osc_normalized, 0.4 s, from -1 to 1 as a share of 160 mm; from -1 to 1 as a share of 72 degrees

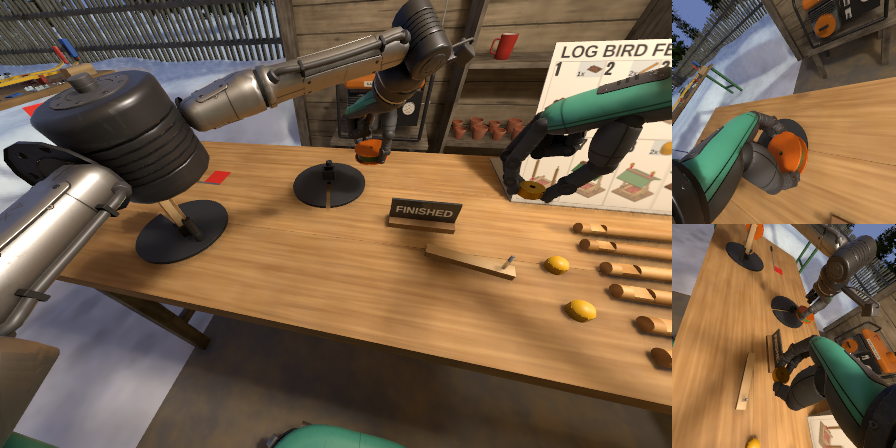R 491 -181 164, -2 0 -100, 53 85 -1, 18, tips 16 33 123, 23 66 125, 6 65 124, -10 43 56, -22 42 51. L 667 38 114, 0 1 -100, -80 -60 -1, 52, tips 15 -14 124, 24 -79 125, 6 -82 126, -10 -42 56, -22 -42 51. Base. Head 11 30. Camera 215 18 356, 67 17 -72, 19 -98 -6

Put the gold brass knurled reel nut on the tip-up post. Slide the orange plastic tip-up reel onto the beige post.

[0.279, -0.511, 0.087, 0.007, -0.003, 0.267, 0.95, 0.000, 0.000, 0.000, 0.000, 0.000, 0.000, 0.000, 0.000, 0.000, 0.000, 0.000, 0.000, 0.000, 0.000, 0.000, -0.355, -0.571, 0.005, -0.003, -0.002, -0.221, 0.22, 0.000, 0.000, 0.000, 0.000, 0.000, 0.000, 0.000, 0.000, 0.000, 0.000, 0.000, 0.000, 0.000, 0.000, 0.000, 0.000, 0.000, 0.000, 0.000, 0.000]
